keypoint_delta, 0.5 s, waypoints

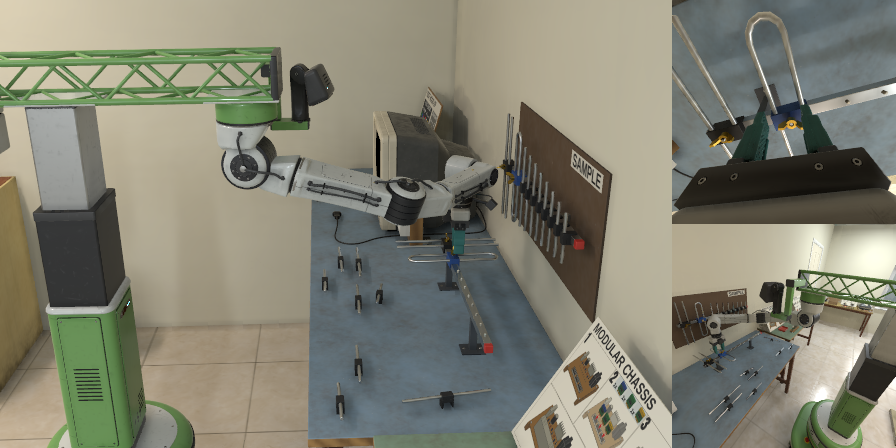R 331 829 1952, 0 100 0, -7 0 -100, 44. Base. Camera 978, -1 36 93, 100 2 0

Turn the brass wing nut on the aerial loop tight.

R458500522483501495516501506 B500500500
